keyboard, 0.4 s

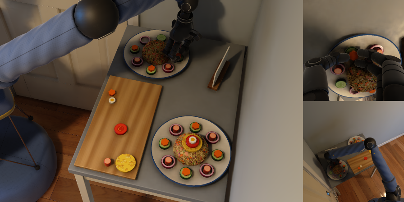R 127 1157 1094, -7 99 -7, -67 -10 -73, 15, tips 0 -21 158, 15 19 160, -15 14 160. Base. Camera 1181, 1 80 60, 100 -2 0

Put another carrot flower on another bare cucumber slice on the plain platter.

> a1 r12 s1 z8 thumb 0 -4 1 index 0 5 -1 middle 0 4 0
